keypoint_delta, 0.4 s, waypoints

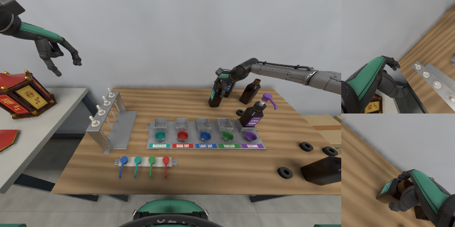R 286 406 556, 0 100 1, -8 -1 100, 68, tips 15 5 124, 23 89 126, 6 88 125, -10 40 66, -22 39 59. L -366 184 397, -1 100 0, -21 0 -98, 67, tips 15 -6 125, 24 -87 125, 6 -88 125, -10 -40 66, -21 -39 60. Base. Head 0 41. Camera 517, 0 74 68, 100 0 0

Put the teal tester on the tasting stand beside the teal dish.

R500499500498500527502501471t500517499i500491499m500491499r500501499l500500500 L501500500500500505498500496t500500500i500500500m500500500l500500500 B500500500
